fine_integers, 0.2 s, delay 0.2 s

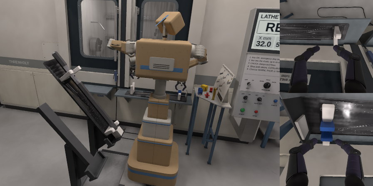R 452 -203 773, 31 1 -95, 1 100 1, 49, tips 0 -33 146, 0 32 146. L 346 301 897, 37 -7 -93, 0 100 -8, 37, tips 0 28 146, 0 -26 147. Base. Camera -1486 -79 1525, 90 16 -40, 19 -98 4
45217,-20257,77290,92,28311,98,4931,0,-3347,14593,0,3244,14634,34567,30097,89687,-250,27616,-1034,3720,0,2751,14648,0,-2629,14683,0,0,0

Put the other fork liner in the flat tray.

44132,-21742,84504,-98,28287,137,5004,0,-3366,14596,0,3314,14633,34541,30109,89697,-251,27614,-1027,3703,0,2750,14653,0,-2622,14677,-1,-4,-1
